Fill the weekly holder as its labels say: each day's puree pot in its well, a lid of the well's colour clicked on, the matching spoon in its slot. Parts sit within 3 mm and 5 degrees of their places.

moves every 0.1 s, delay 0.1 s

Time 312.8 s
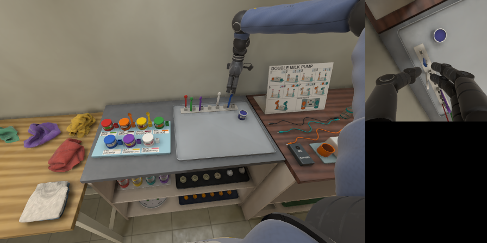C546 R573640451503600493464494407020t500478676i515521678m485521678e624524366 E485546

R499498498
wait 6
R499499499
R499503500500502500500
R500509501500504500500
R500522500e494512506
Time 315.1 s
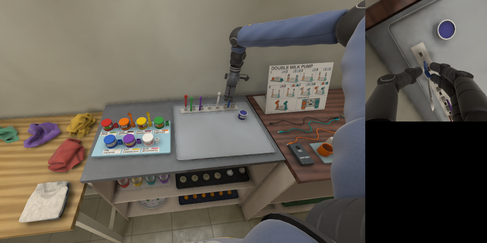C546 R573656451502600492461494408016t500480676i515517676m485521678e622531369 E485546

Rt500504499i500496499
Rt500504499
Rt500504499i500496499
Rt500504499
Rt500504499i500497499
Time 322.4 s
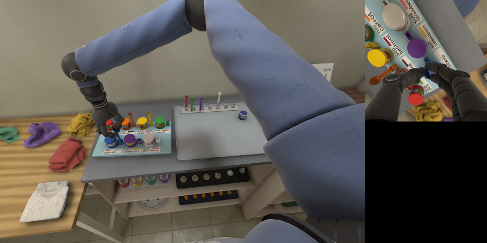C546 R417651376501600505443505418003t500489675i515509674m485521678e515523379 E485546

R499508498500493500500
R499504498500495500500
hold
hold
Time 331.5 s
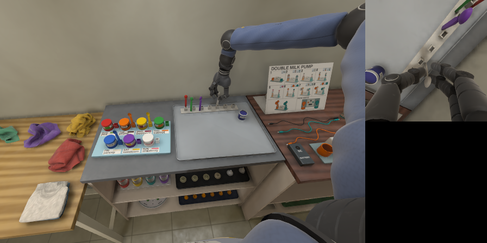C546 R556656452500600508433494574004t500488675i515520678m485511675e623533368 E485546

Rt500505498
Rm500496498
hold
hold
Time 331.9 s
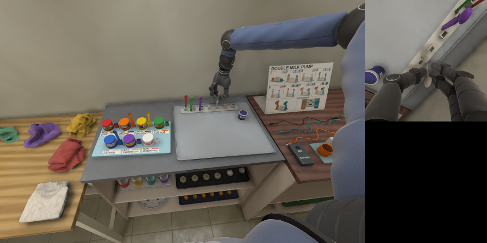C546 R556656452500600508433494574002t500491675i515520678m485511675e623533368 E485546

hold
R499498498
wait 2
R499489499
R499479498
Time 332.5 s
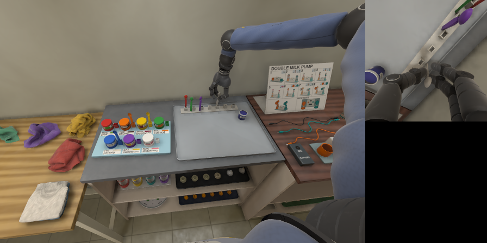C546 R556656452500600508433494574001t500491675i515520678m485511675e623533368 E485546

R498471497500495499500
R495469495500490499500
R490473492500486500500
R487481489500483500500e499489498
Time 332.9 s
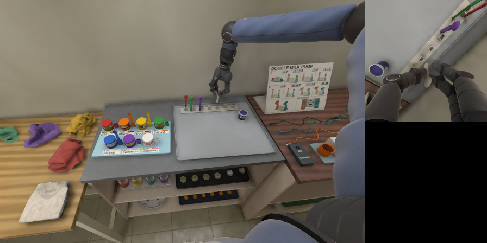C546 R555646451500600508428494569001t500491675i515520678m485511675e624528367 E485546

R484486486500481500500
R482489485500481500500
R481491484500481500500
R481493484500481500500
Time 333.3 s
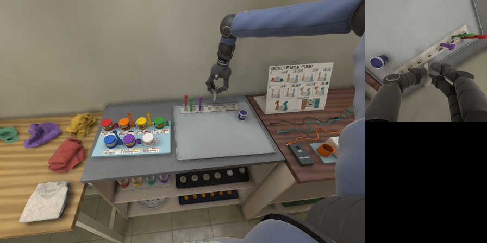C546 R549640446497600508412494547001t500491675i515520678m485511675e625523366 E485546

R481494483500481500500e494494502
R481494483499481500500
R481494483499482500500
R481496483500482500500
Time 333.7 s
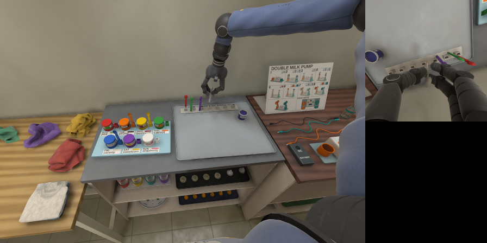C546 R541638439495600507402494520001t500491675i515520678m485511675e623520366 E485546

R481496484500481500500
R481496484500481500500
R481497483500481500500e492495503
R481497483500481500500
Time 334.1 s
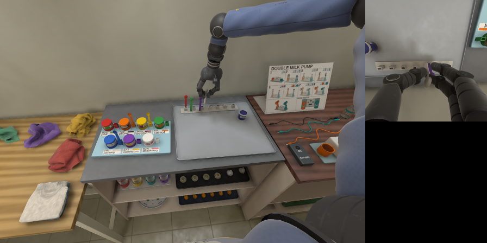C546 R533637433494600505401494491001t500491675i515520678m485511675e621518366 E485546

R481497484500482500500
R481498483499482500500
R481498483499482500500
R481498484500481500500
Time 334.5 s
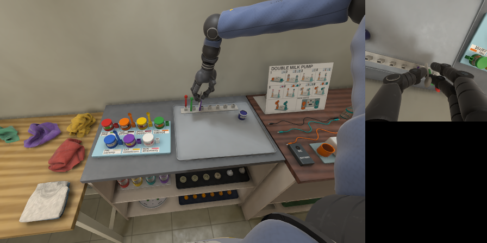C546 R525636426493600503407495464001t500491675i515520678m485511675e618516368 E485546

R481498483500481500500e489495504
R480498483500481500500e489495504
R480498483500482500500e488497505
R481499483499481500500e488497505
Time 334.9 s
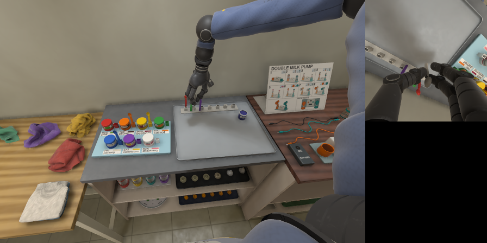C546 R517636419493600501421495439001t500491675i515520678m485511675e613513369 E485546

R482499484499482500500e489496504
R481499484500482501500
R480498483500481501500
R480498483500481500500
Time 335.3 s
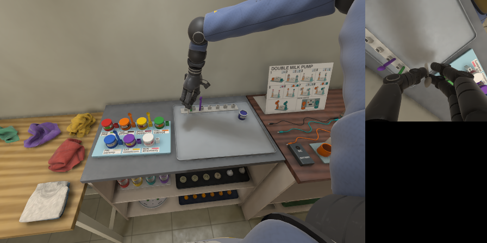C546 R509636412492600498441494419001t500491675i515520678m485511675e608511371 E485546

R480498483500482500500
R481499483500482500500
R481499483500481500500e481495505
R481499484500481500500e481492504
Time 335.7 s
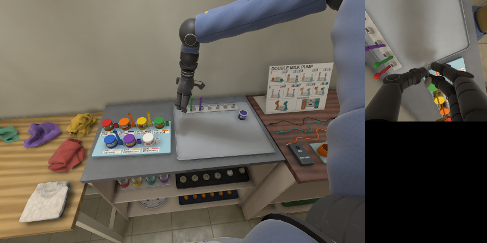C546 R501636405493600496466494406001t500491675i515520678m485511675e601509373 E485546

R480499483500481500500e480496505
R480499483500482500500e482498505
R481500483500482500500
R481500483500481500500
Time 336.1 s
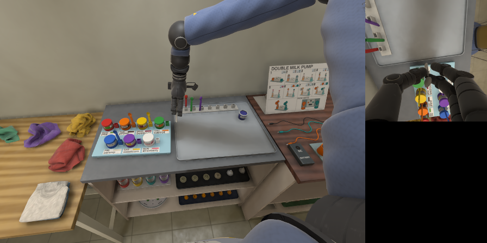C546 R493636398495600495494494400001t500491675i515520678m485511675e593506375 E485546

R480500483500481500500
R480500483500481500500
R481501483500481500500
R481501483500482500500e479496503
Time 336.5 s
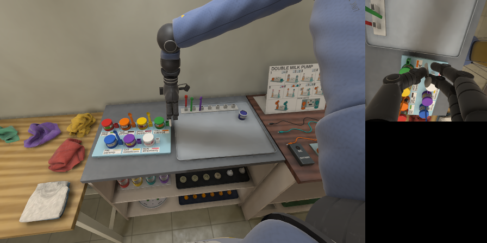C546 R485637391497600493523494403001t500491675i515520678m485511675e584504376 E485546

R481501483500482500500e477495502
R481502484500482500500e478496502
R480503483500481500500
R480504483500481500500
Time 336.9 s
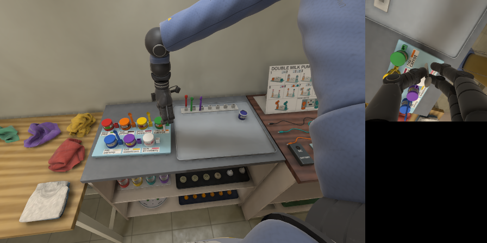C546 R477638385499600493549494413001t500491675i515520678m485511675e574501377 E485546

R482507484500483500500
R484508486500486501500
R489508490500491501500
R494507494
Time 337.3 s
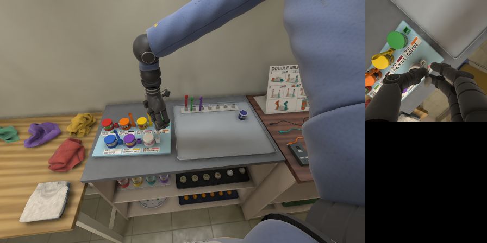C546 R470641378501600492569494428001t500491675i515520678m485511675e564501378 E485546

R498503498500500500500
hold
hold
hold
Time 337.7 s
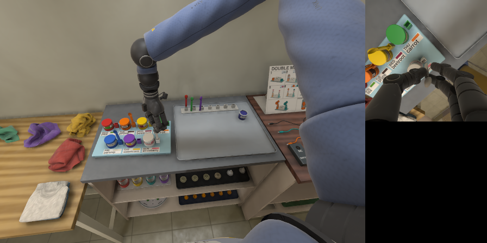C546 R468644377501600492571494430001t500491675i515520678m485511675e562503379 E485546

R499499498
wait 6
R499501503502500500500
R499504506504500501500
R500505504
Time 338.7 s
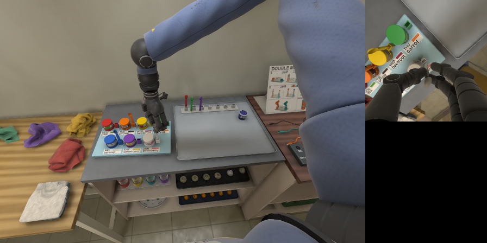C546 R468644378501600493571495430001t500491675i515520678m485511675e562503379 E485546

R500505500
R499506499
R499507499
R500508498500502500500
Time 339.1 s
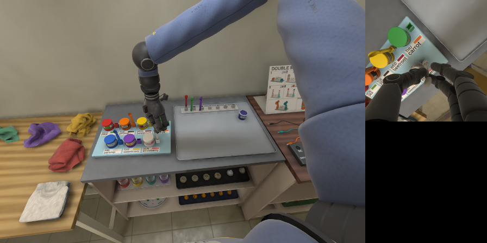C546 R468647379500600495571497430001t500491675i515520678m485511675e562505380 E485546

R500510498500505500500e500508503
R500511498501508500500
R500511499501510500500
R500508499500508500500
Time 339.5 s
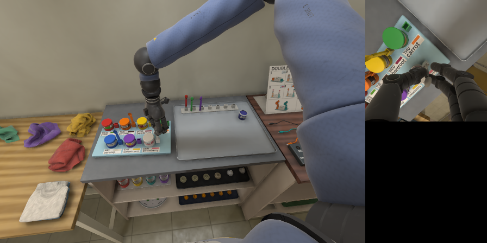C546 R469652379499600496565497424001t500491675i515520678m485511675e561509381 E485546

R500504498500505500500
hold
R499499499
R499499499
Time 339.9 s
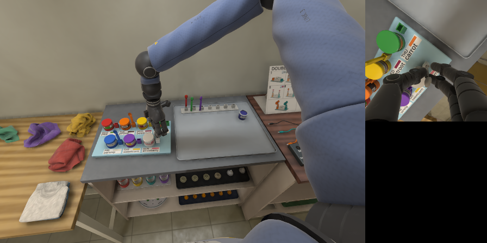C546 R469654379499600496560497420001t500491675i515520678m485511675e562510381 E485546

hold
hold
hold
Rt500502499m500498499
Rt500499500m500499500
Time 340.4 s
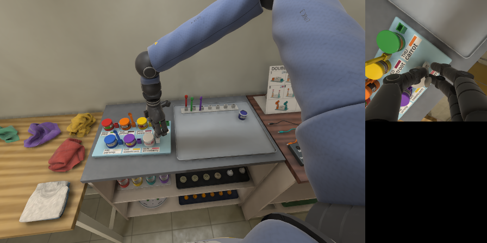C546 R469654379499600496560497420001t500491675i515520678m485511675e561510382 E485546

Rt500498500i500502500m500501500
Rt500497500i500503500m500503500
Rt500497500i500504500m500504500
Ri500501500
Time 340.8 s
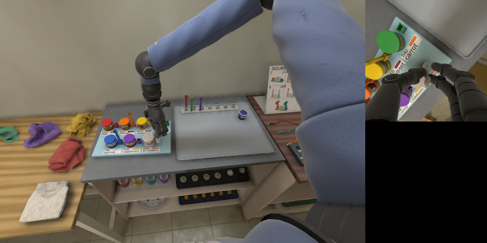C546 R469654379499600496560498420006t500488675i515522678m485513675e561510382 E485546

Rt500493501i500498500m500503501
Rt500493501m500504502
Rt500493501m500504502
Rt500496501m500504502
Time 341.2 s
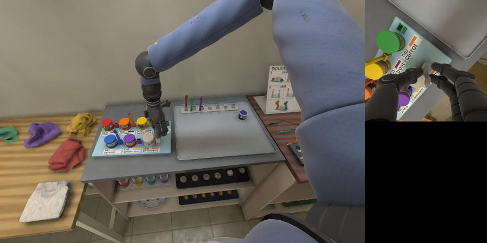C546 R469654379499600496560498420015t500481676i515521678m485517676e561510382 E485546

hold
R500497499m500502501
R500490499
R499480499
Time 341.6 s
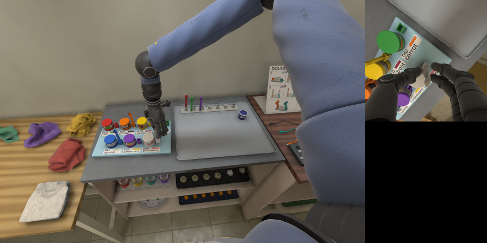C546 R469654379499600496560497420019t500479676i515520678m485520678e562510381 E485546

R499468498
R500461500e510477491
R510463513499501500500e517478490
R521472526499503500500
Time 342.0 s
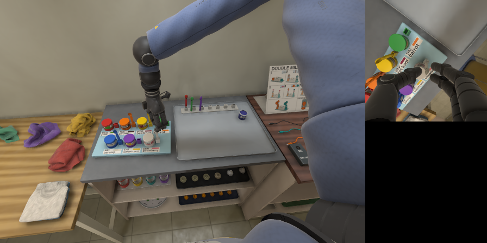C546 R469640380499600496560498420019t500479677i515520678m485520678e565503379 E485546

R528482537499503500500
R530490540499503499500
R531494541499503499500e521501497
R531496541500503499500e521504498
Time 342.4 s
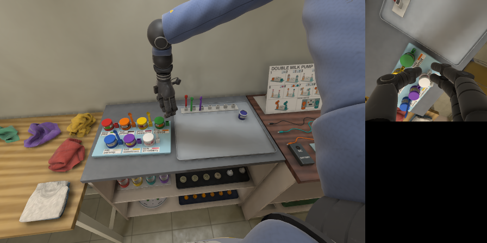C546 R481634396498600494556496417019t500479677i515520678m485520678e576499376 E485546

R532497541500503500500e525517502
R532498540500503499500e523520503
R532500541500503499500e515513501
R531500541501503499500e509507500
